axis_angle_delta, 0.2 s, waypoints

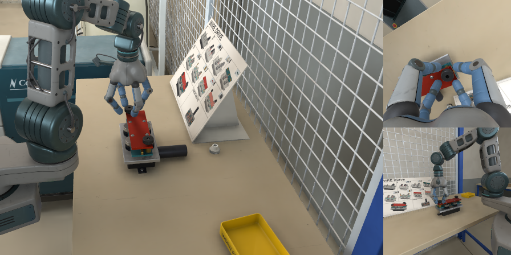R 491 108 117, 0 0 -100, 100 -1 0, 44, tips 0 -31 157, 32 0 157, 0 32 157, -32 0 157. Base. Camera 24 -908 773, 48 69 -54, 84 -54 6

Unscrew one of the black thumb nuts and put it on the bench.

position: 0.1 0.0 0.0; rotation: 0.00 0.00 -1.00 27.0; gripper: 4.5; thumb: 0.0 -0.1 0.0; index: 0.1 0.0 0.0; middle: 0.0 0.1 0.0; ring: 0.0 0.0 0.0
base: 0.0 0.0 0.0
